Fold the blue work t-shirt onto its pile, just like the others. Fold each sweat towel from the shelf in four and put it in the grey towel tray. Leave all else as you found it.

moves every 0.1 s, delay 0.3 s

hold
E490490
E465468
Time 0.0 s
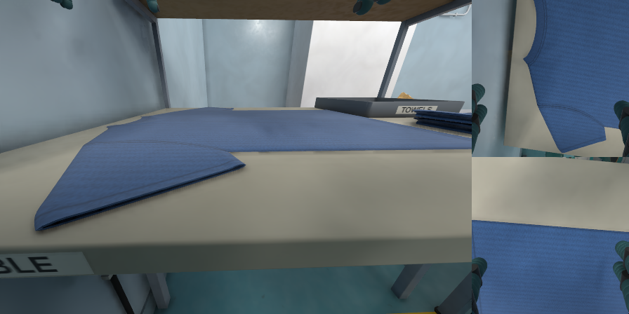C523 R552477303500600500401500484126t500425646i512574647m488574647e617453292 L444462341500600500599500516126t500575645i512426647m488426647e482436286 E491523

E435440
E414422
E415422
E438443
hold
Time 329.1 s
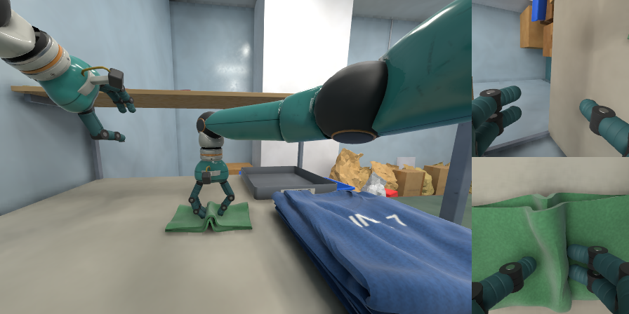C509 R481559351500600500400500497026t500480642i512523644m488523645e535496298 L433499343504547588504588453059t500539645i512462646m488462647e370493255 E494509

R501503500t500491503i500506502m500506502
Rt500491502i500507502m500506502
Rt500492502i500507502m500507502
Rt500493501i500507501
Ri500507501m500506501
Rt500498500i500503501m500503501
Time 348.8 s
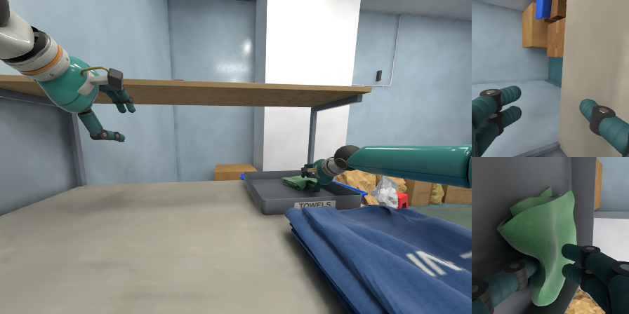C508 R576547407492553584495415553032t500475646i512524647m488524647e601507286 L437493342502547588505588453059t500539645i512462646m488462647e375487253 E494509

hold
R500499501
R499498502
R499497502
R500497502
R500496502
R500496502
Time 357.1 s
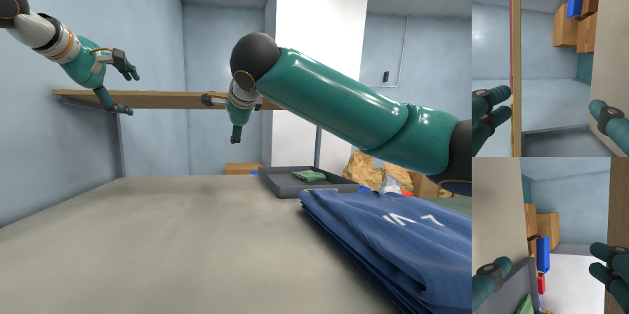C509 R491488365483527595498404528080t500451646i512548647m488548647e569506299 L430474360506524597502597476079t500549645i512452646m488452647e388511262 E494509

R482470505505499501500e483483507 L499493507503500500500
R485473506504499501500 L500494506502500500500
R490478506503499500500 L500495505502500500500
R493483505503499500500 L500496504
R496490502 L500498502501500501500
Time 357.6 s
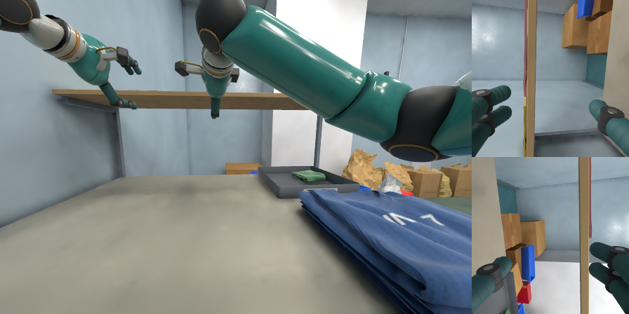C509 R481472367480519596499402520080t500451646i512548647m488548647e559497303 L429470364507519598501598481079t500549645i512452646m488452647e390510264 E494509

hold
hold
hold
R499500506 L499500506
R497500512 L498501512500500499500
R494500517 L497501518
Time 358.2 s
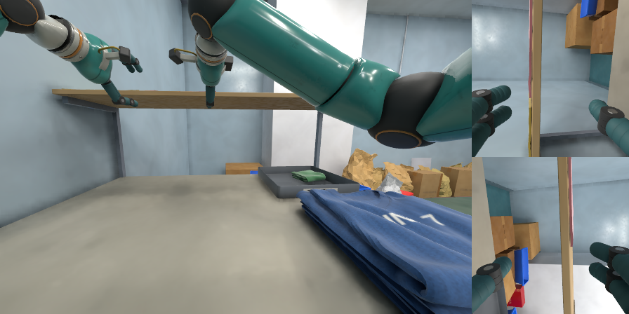C509 R479468368479517596499402518080t500451646i512548647m488548647e557494304 L429469364507517598501598483079t500549645i512452646m488452647e390509265 E494509

R493501521 L496501523
R493501524 L496500525
R494500525e493491501 L496501526
R496500525e493490501 L497501526
R497501525e493492501 L497501526
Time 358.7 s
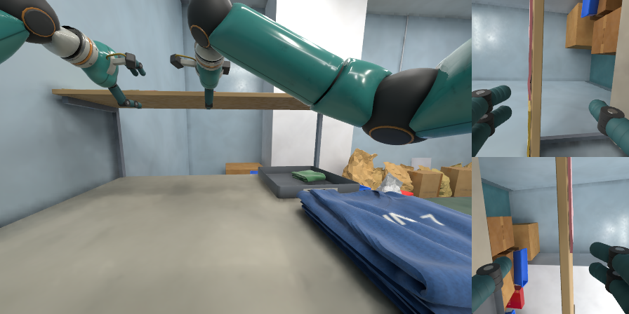C509 R476468376480518596499402518080t500451646i512548647m488548647e553492304 L428469373507517598501598483079t500549645i512452646m488452647e393507269 E494509

R498502526500500501500e492493501 L498502527
R498501526 L498502527
R499500527 L498500527
R499502526 L498502526
R499504524 L498503524
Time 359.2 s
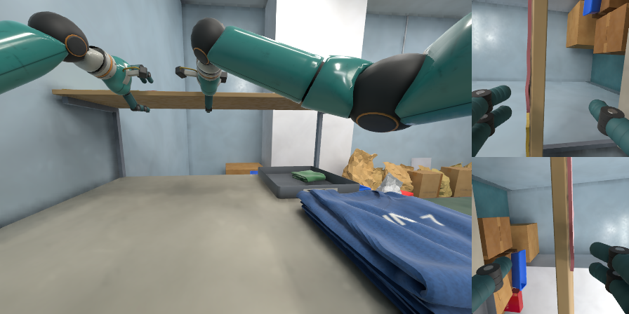C509 R474469392480517596499402518080t500451646i512548647m488548647e548487305 L426470389507517598501598483079t500549645i512452646m488452647e398503275 E494509

R499504521 L498504522
R499506516 L499506517
R499508510 L500508511
R500506505 L500506505
hold
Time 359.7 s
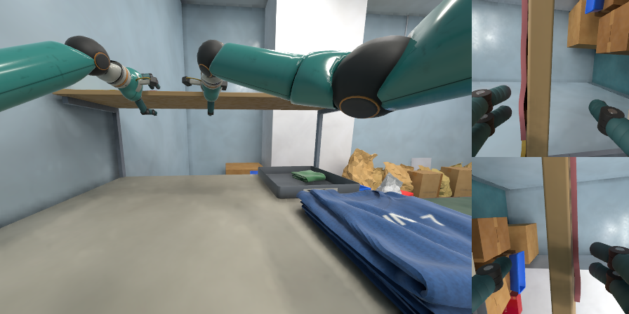C509 R473470403480517596499402518080t500451646i512548647m488548647e542483304 L425472401507517598501598483079t500549645i512452646m488452647e405498281 E494509

hold
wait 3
R500501500 L500501500
R500502500 L500502500
L500502500
R500501500 L500502500
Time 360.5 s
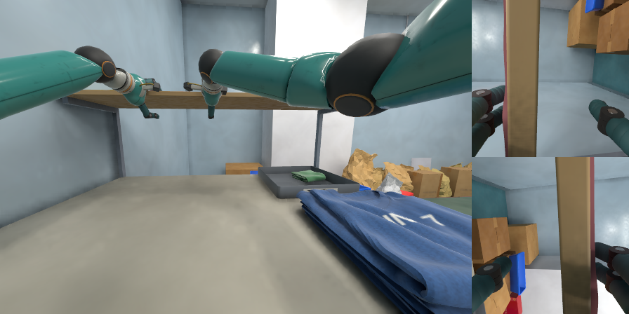C509 R473472405480517596499402517080t500451646i512548647m488548647e542484304 L425474403507517598501598483079t500549645i512452646m488452647e405498281 E494509

R500501500 L500502500
R500502500 L500502500
R500502500 L500502500m500501500
R500502498 L500502499
R500501497i500499500m500498500 L500502497m500502500
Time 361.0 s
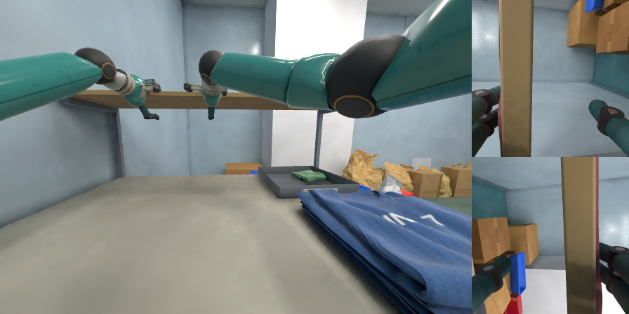C509 R473473405480517596499402517080t500451646i512548647m488549647e542484304 L425475403507517598501598483081t500549645i512451646m488451646e405499281 E494509

R500501496 L500502495i500502500
R500501494m500497500 L500501493i500503501m500503500
R501501492i500498500m500496499 L500501492
R501501492 L501502491m500504500
R501501492i500497499 L501502491i500504500
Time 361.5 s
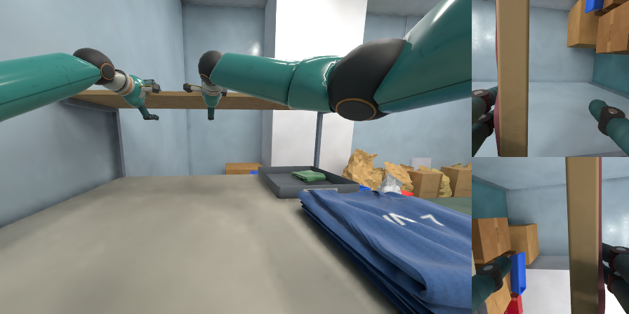C509 R473474404479517596499402517081t500451646i512549647m488550647e543486304 L425475401507517598501599483081t500549645i512450646m488450646e404500280 E494509

R501501491m500495500 L501502491m500505500
R501501491 L500501491i500505500
R500501491i500497500m500495500 L500502491i500505500
R500501491 L500502491i500505500m500505501
R500501492 L500502491m500506501
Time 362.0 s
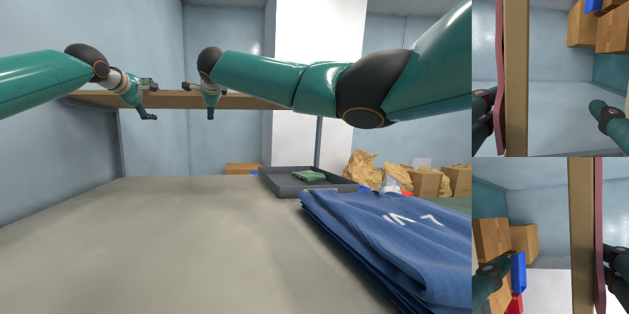C509 R474474399479517596499401517081t500451646i512549646m488550646e546489304 L426475396507517598501599483081t500549645i512450647m488450646e402503277 E494509

R500501492m500494501 L500502491i500506500
R500502491 L500502491m500506500
R500502492i500497501 L501502492
R501501494 L501502493
R501501495 L500502494
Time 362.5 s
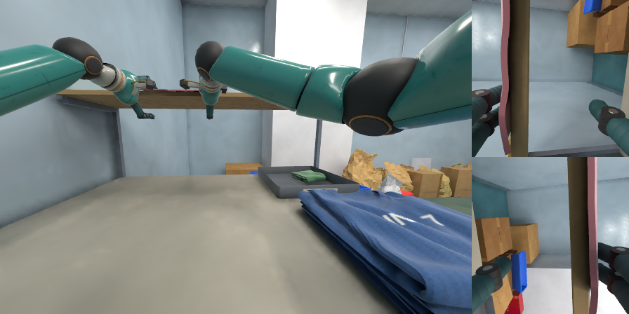C509 R474473394479517596499401517080t500451646i512548646m488549646e548491304 L426475392507517598501599483081t500549645i512451647m488451647e400505275 E494509

R500501496m500494500 L500502496m500506500
Ri500497500m500494500 L500502498i500506500
Rm500494500
R500502500
hold
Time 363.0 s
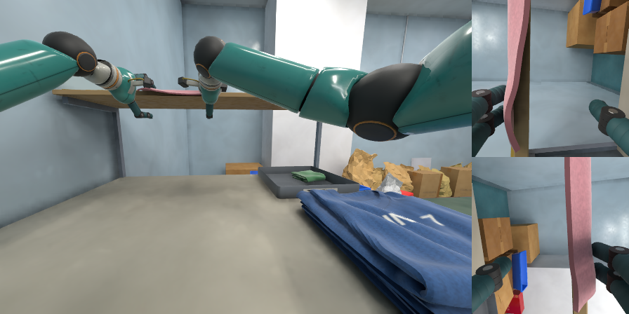C509 R474473391480517596499401517080t500451646i512548647m488548647e549492304 L426475388507517598501599483080t500549645i512452647m488452647e399507274 E494509

Lm500505499
hold
hold
hold
Li500505499m500505500
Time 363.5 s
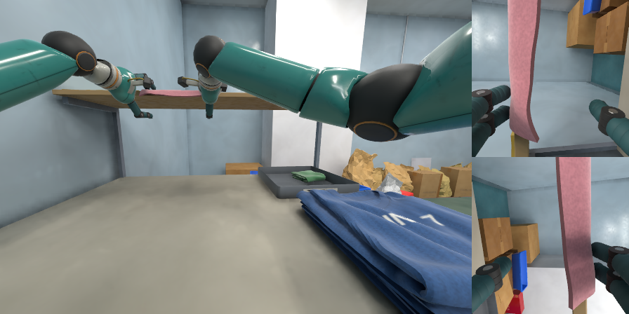C509 R474473391479517596499401517080t500451646i512548647m488548647e549492304 L426475388507517598501599483079t500549645i512452647m488452647e399507274 E494509

hold
L499503500
R500500501t500501500i500498500m500497500 L499501500t500499500i500503500m500504500
R500497500t500507500i500495500m500494500 L499498500t500494500i500506501m500506501
R500495499t500504500m500501500 L500496500t500496500i500501501m500501501
R500495498t500503500m500501500 L500496498t500501500i500501500m500501500
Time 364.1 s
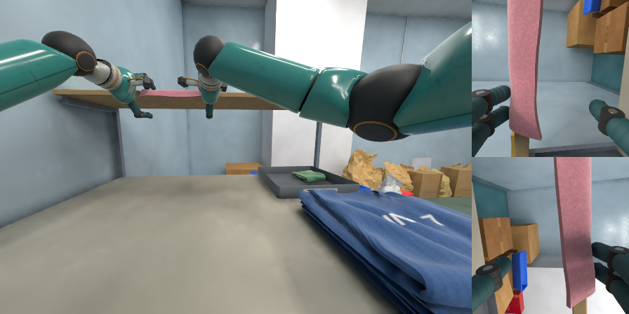C509 R474473391479517596499402517079t500451646i512547647m488548647e549492304 L426475388507517598501599483079t500549645i512453646m488452646e399507274 E494509

R499497497t500501500i500495500 L500497497t500498500i500504500m500504500
R499497497t500502500m500501500 L500497496i500503500m500503500
R500497496t500504500i500495500 L500497496i500505500m500505500
R500498496t500504500 L500497496t500495500i500505500m500505500
R500499497t500504500i500495500 L500498496t500495500i500505500m500505500
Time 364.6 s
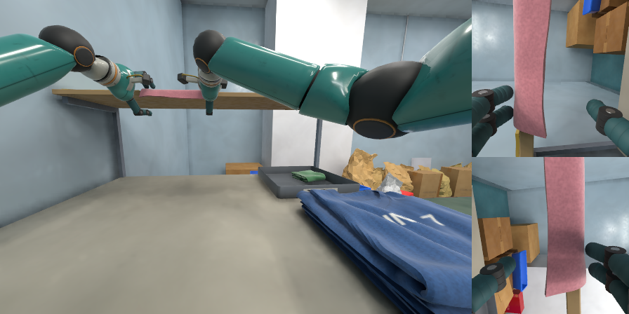C509 R474471390480517596499402517072t500456646i512542647m488548647e549491304 L426473387507517598501598483072t500545645i512456646m488456647e398506273 E494509

R500498497t500505500 L501498497t500495500i500505500m500505500
R500498497t500505500i500495500 L501498498t500495500i500505500m500505500
R500498498t500505500i500496500 L500497499t500495500i500505500m500505500
R500498500t500505500i500495500 L500498499t500495500i500505500m500505500
R500498501t500505500i500495500 L500498500t500495500i500505500m500505500
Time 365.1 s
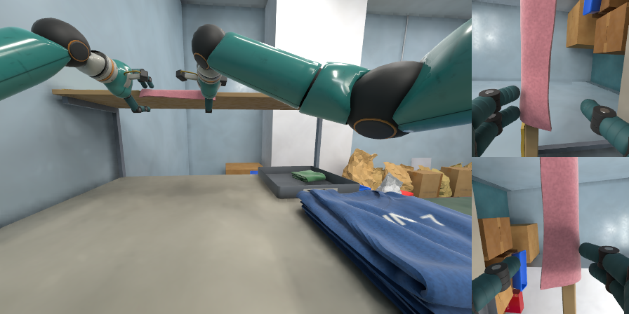C509 R474470388480517596499402517063t500462646i512536647m488548647e549491304 L426472385507517598501598483059t500539645i512463647m488462647e397506273 E494509

R500498500t500505500i500495500 L500498500t500495500i500505500m500505500
R500498500t500501500i500499500m500499500 L500498500t500495500i500505500m500505500
R500497500t500505499i500496499m500495500 L500498500t500495500i500505500m500505500
Rt500504500i500496500m500497500 L500498500t500495500i500505500m500505500
R500498500t500505500i500495500m500490500 L500498500t500495500i500505500m500505500
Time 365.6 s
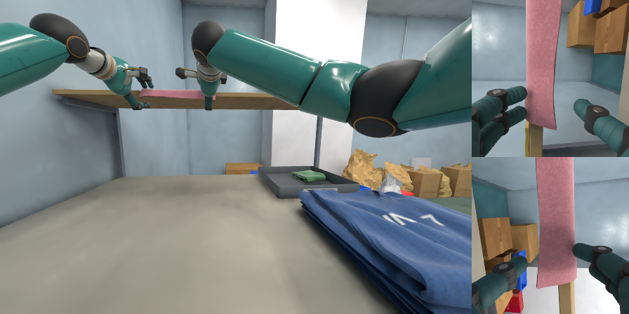C509 R474469388480517596499402517052t500469646i512529647m488548647e549490304 L427470385507517598501598483045t500531646i512470647m488469647e397505273 E494509

R500498500t500505500i500495500m500488500 L500498500t500495500i500505500m500505500
R500497500t500505500i500495500m500488500 L500498500t500495500i500505500m500505500
R500498500t500505500i500495500m500488500 L500498500t500496500i500505500m500505500
R500498500t500505500i500495500m500488500 L500498500t500496499i500503499m500504499
Rt500505500i500495500m500487500 L500498500t500490497i500507498m500508498
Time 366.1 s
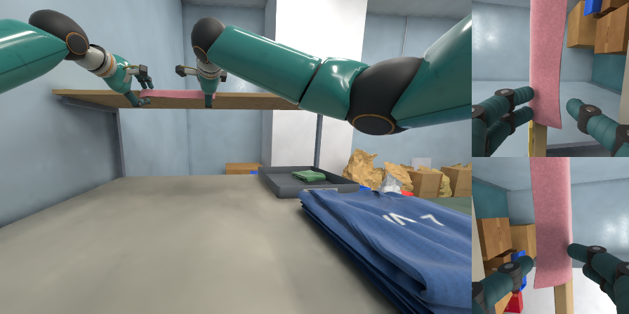C509 R474467388480517596499402517037t500475645i512524647m488537647e549490304 L427469385507517598501598483030t500524645i512477647m488477647e397504274 E494509

R500498500t500505500i500495500m500487500 L500498500t500485494i500511496m500512496
R500498500t500505500i500495500m500489500 L500498500t500487495i500510497
R500498500t500506498i500495498m500496498 L499497500t500491497i500508498m500508498
R500498500t500512496i500490497m500493497 Lt500495499i500505499m500506499
R500498500t500516494i500487496m500491496 L500498500t500495499i500505499
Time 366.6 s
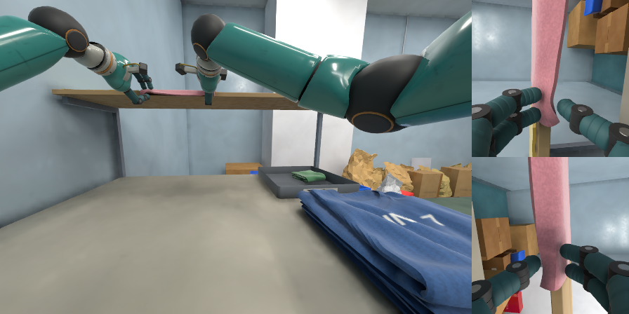C509 R474466388480517596499402517017t500483645i512516647m488519647e549489304 L427468385507517598501598483006t500510642i512487644m488487644e397503274 E494509

R500498500t500513495 L500498501t500494498i500506499m500506498
Rm500493498 L500498501t500494498m500506498
R500499500t500510496i500490497 Lt500493498i500507498m500507498
hold
Rt500511495i500490496 Li500508497
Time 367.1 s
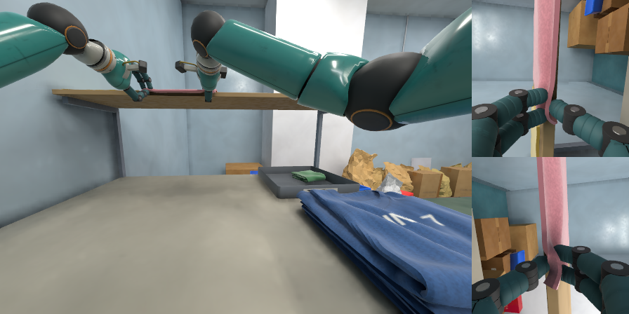C509 R474465388480517596499402517002t500492643i512510645m488512645e548488304 L426466385507517598501598483000t500507642i512490645m488490644e397502275 E494509

Rm500493498 Lt500492497m500508497
Ri500490496 Li500509497
hold
Rm500493497 Lm500509497
Lt500491496
R501499498 L500499498i500510496
R501497495 L500497494
R501496491 L501495490
R501495488499500499500 L501494488499500499500
R501493486 L501493486
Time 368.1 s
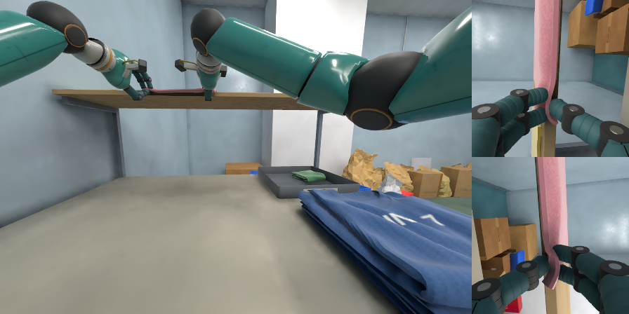C509 R475464387480517596499402517001t500492644i512509646m488511645e549488304 L427466384507517598501598483000t500507643i512490646m488491646e397503274 E494509

R501492483499500500500 L501492483499500500500
R501492481498500500500e504496501 L501492480
R501492478 L501492478498500500500
R501492475498500500500 L501493476497500500500
R502495474497500500500 L502494474497500500500
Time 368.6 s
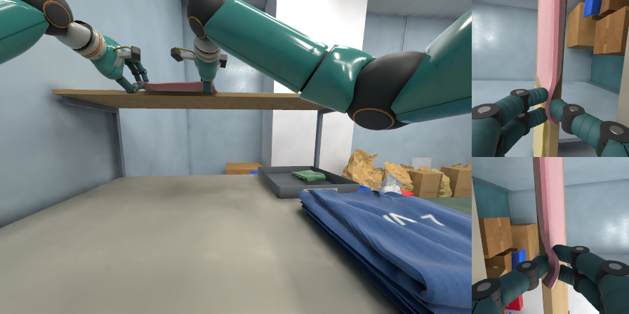C509 R475461378480519596499402519001t500492644i512509646m488511645e550488305 L427462375507518598502598481000t500507643i512490646m488491646e394502272 E494509

R502495473497500499500 L502494472497500500500
R502495472497500499500 L502495472497500500500
R502495471496500500500 L502495472497500500500
R502496473496501500500e498495501 L503496472496500500500
R503498475496501500500 L504498474496500500500
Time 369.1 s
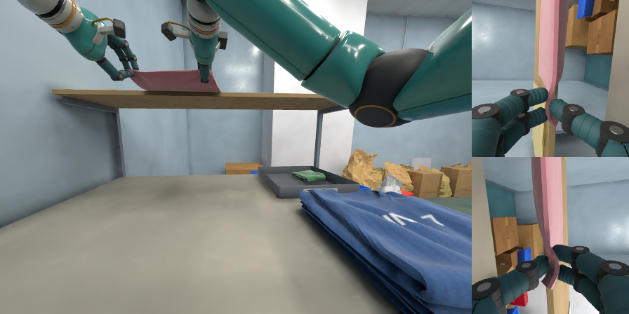C509 R476458364479524595498403524001t500492644i512509646m488511645e550487305 L428459361507523597502597476000t500507643i512490646m488491646e389501269 E494509

R504499478496500500500 L504499477496500500500
R506503480496500500500 L506502479496500499500
R510508481496500499500i500490496 L509507481496500499500
R514513483496500499500 L513513483495500500500
R517517484496500500500 L517517484495500500500
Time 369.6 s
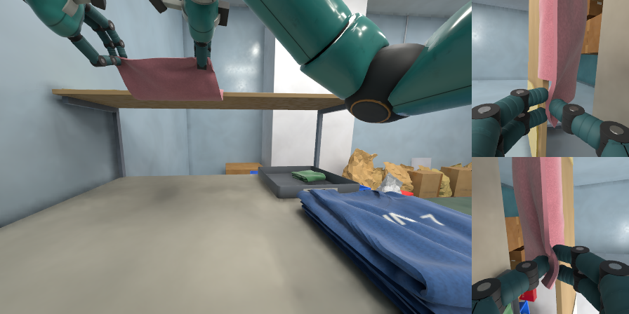C509 R479458350480531593498405531001t500492644i512509646m488511645e549486305 L431458346507530595503595469000t500507643i512490646m488491646e387499267 E494509

R519519486495500500500 L520519486496500500500
R520520488495501499500 L521521488496500500500
R520520490496501499500 L520520490495500499500
R519520493496500500500 L519519492495501499500e507503504
R518518495495500500500 L518518494495501500500
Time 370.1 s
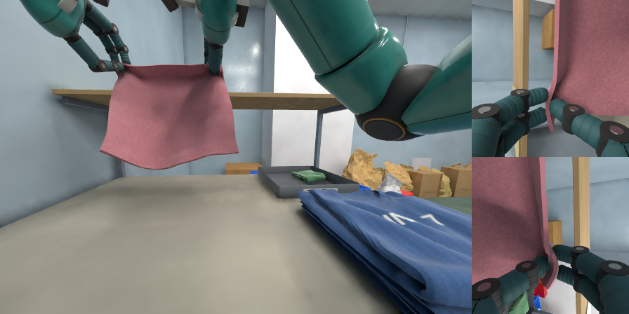C509 R489467342480538590497408539001t500492644i512509646m488511645e555493304 L441468338508538592503592462000t500507643i512490646m488491646e389501268 E494509

R517518495495500499500 L518518495495500500500
R517518495495500499500 L518518496495500499500
R518518496495500500500e517511495 L518518497496500500500
R519518497495500500500 L519518497496500500500
R519519497496500500500 L519519497495500500500
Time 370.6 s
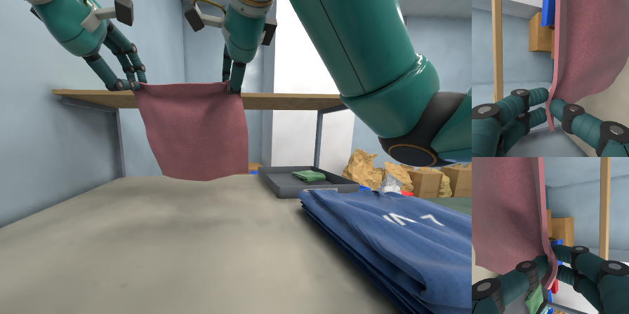C509 R498477339480545587496411545001t500492644i512509646m488511645e563502301 L450477335508545589504589454000t500507643i512490646m488491646e394504271 E494509

R519519498496500500500 L519519497495500500500
R518519498495500499500 L518519498496500499500m500509496
R517518499496500499500 L517518499496500499500
R516516499496501500500 L516517500496500500500
R514514500496501500500 L515514500496500500500
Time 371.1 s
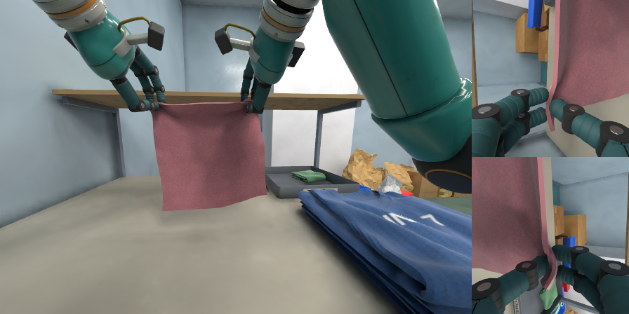C509 R509488337480553582496416553001t500491644i512509646m488511645e573509297 L461489334509553585504585447000t500508643i512490646m488491645e401508274 E494509

R513512500497500500500 L513513500497500500500
R511511500498500500500t500512494 L510511501498500500500
R508509500498500500500 L508509500498500500500
R505506500 L505506500
hold
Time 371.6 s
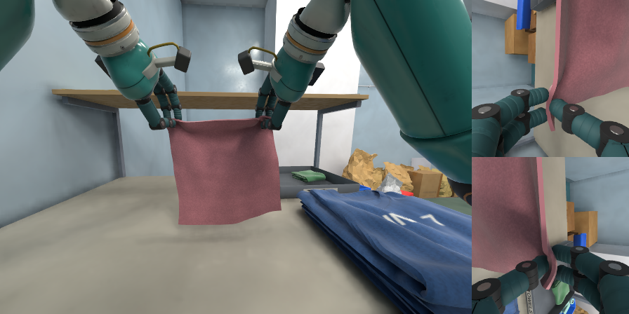C509 R515495337481557580496418558001t500491644i512509646m488511644e580514292 L467495334508557582504582443000t500508643i512490646m488491645e406510276 E494509

hold
hold
hold
hold
hold
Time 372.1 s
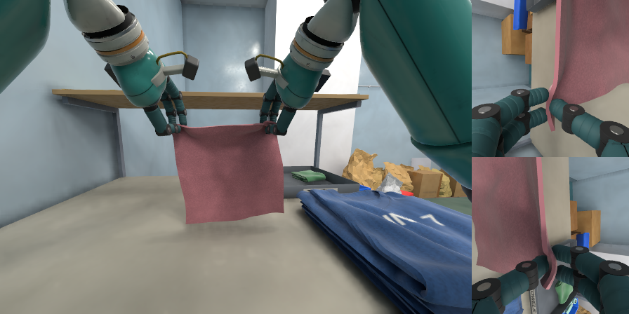C509 R517496337481558579496419558001t500491644i512509646m488511644e581515291 L469497334508558581504581442000t500508643i512490646m488491645e407511276 E494509

hold
hold
hold
hold
hold
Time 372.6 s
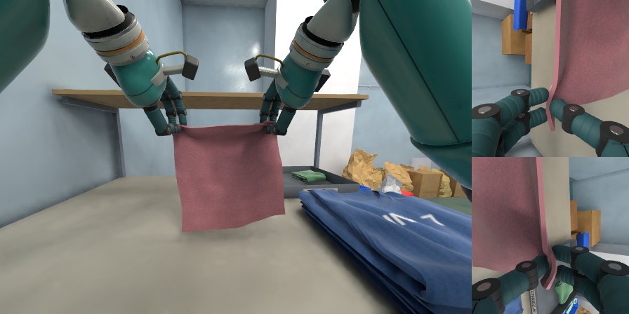C509 R517496337481558579496419559001t500491644i512509646m488511644e581515292 L469497334508558581504581442000t500508643i512490646m488491645e407511276 E494509

hold
hold
hold
hold
hold
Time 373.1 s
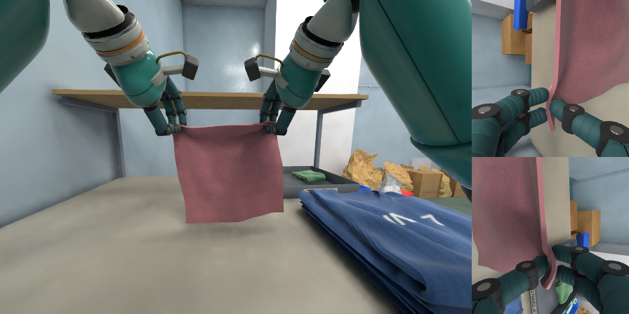C509 R517496337481558579496419559001t500491644i512509646m488511644e581515292 L469497334508558581504581442000t500508643i512490646m488491645e407511276 E494509

hold
hold
hold
hold
hold
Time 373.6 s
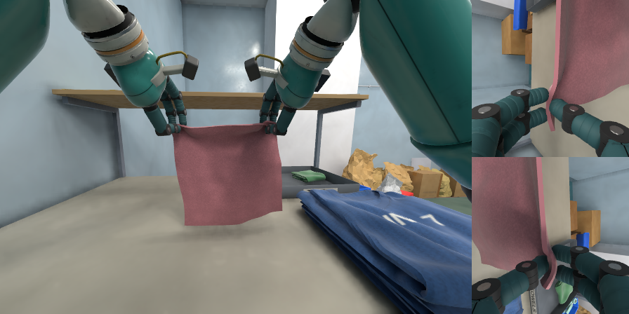C509 R517496337481558579496419559001t500491644i512509646m488511644e581515292 L469497334508558581504581442000t500508643i512490646m488491645e407511276 E494509

hold
hold
hold
hold
hold
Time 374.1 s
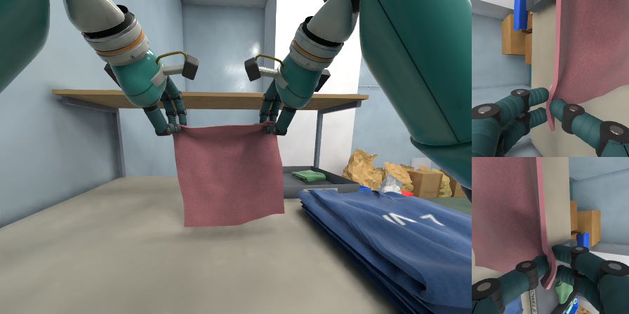C509 R517496337481558579496419559001t500491644i512509646m488511644e581515292 L469497334508558581504581442000t500508643i512490646m488491645e407511276 E494509

hold
hold
hold
hold
hold
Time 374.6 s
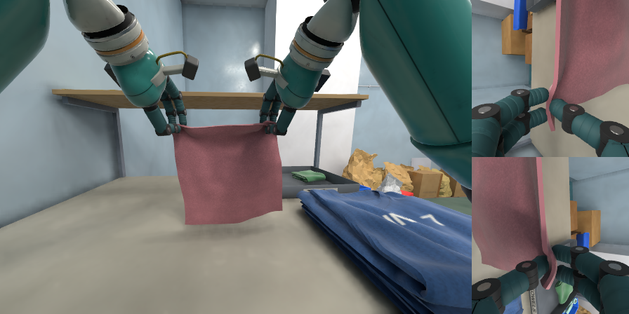C509 R517496337481558579496419559001t500491644i512509646m488511644e581515292 L469497334508558581504581442000t500508643i512490646m488491645e407511276 E494509

hold
hold
hold
hold
hold
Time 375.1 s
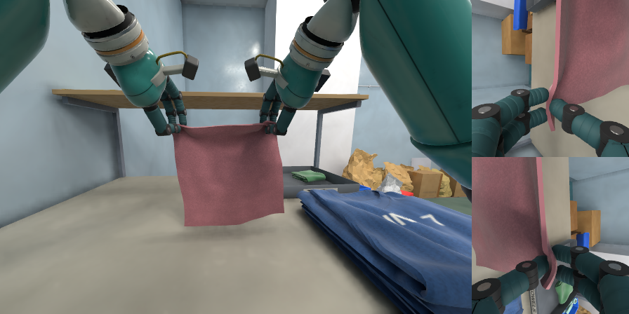C509 R517496337481558579496419559001t500491644i512509646m488511644e581515292 L469497334508558581504581442000t500508643i512490646m488491645e407511276 E494509

hold
hold
hold
hold
hold
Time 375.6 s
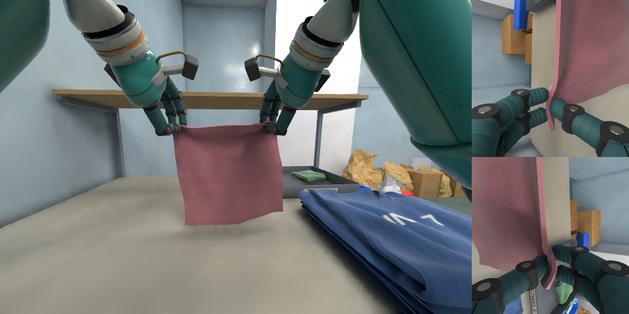C509 R517496337481558579496419559001t500491644i512509646m488511644e581515292 L469497334508558581504581442000t500508643i512490646m488491645e407511276 E494509

hold
R500503501 L500503501499500500500
R500505501 L500505501
R501508502499500499500 L500507502
R500508502 L500508502
R500509503499500500500 L500510503499501500500
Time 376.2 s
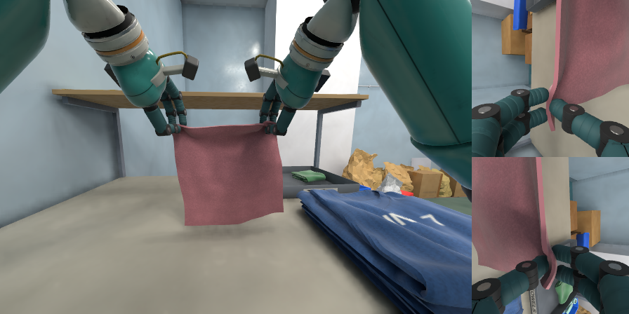C509 R517497338481558579496419559001t500491644i512509646m488511644e582516291 L469498334508559581504581441000t500508643i512490646m488491645e407512276 E494509

R500510504 L500510504
R500511506499500500500 L500510506498500499500
R500510508498500500500 L499510508
R499510511 L499510511499500500500
R499510514498500500500 L499511514499500500500
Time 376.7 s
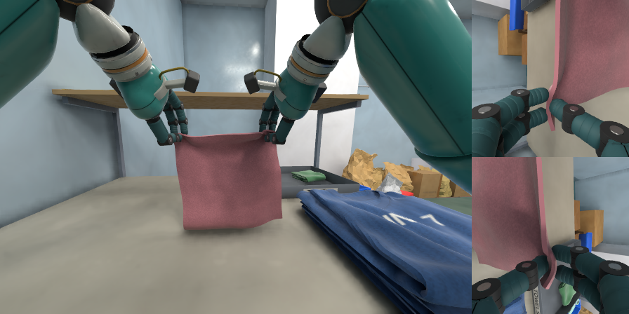C509 R517502339481559578496420560001t500491644i512509646m488511644e583519289 L469503336509559580504580440000t500508643i512490646m488491645e407514274 E494509

R499511515 L499511515498500500500
R499510515499500500500 L499510515498500500500
R500510514499500500500 L499510514
R500510513499500500500 L499511513499500500500
R499511513499500500500 L499511513
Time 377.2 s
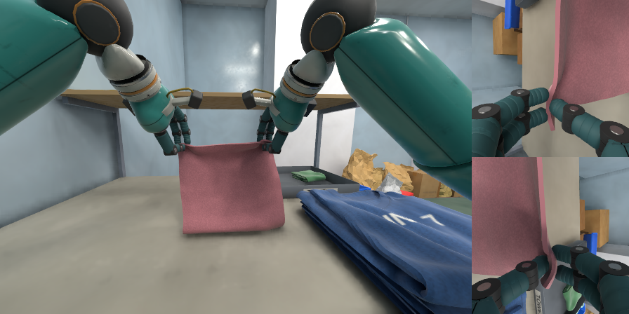C509 R516508346481562576496422562001t500491644i512509646m488511644e583520288 L468509342509562578504578437000t500508643i512491646m488491645e407516273 E494509

R499511513499500500500e502499500 L499510514499500500500
R500512513498500500500 L499511513
R500511513 L499511513499500500500e499499500
R499511512 L499512513499500500500
R500512512499500500500 L499511512499500500500
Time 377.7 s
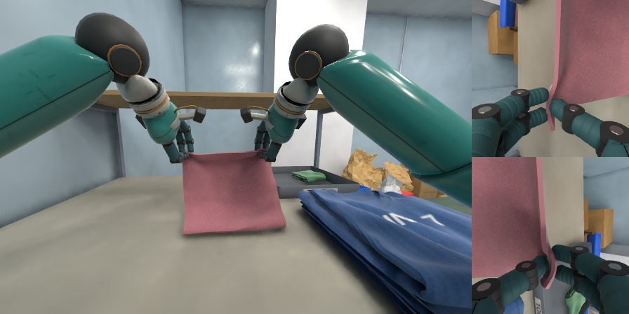C509 R516514353482564575495423564001t500491644i512509645m488511644e584520288 L468514350509564576504576436000t500508643i512491645m488491645e408517273 E494509

R500513513 L499513512
R499512513499499500500 L499512513499500499500
R499513513499500500500 L499513514
R500513514499500500500 L499513514499500500500
R500513513499500500500 L499513513
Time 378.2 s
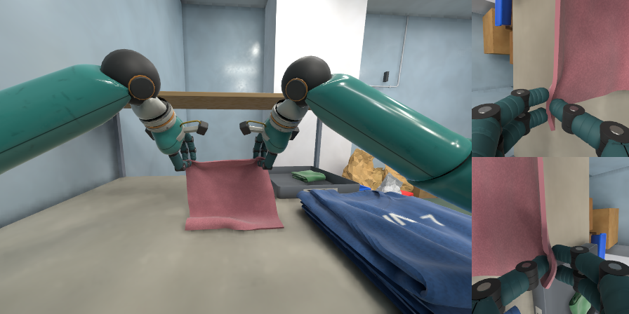C509 R515521361481566573495425566001t500491644i512509645m488511644e583521287 L467522358509565575505575434000t500508643i512491645m488491645e409517273 E494509

R499513512 L500513512499500500500
R499514509499500500500 L499514509498500500500
R500515507 L499514507
R501515503 L500515503
R501516500 L500517500501500500500
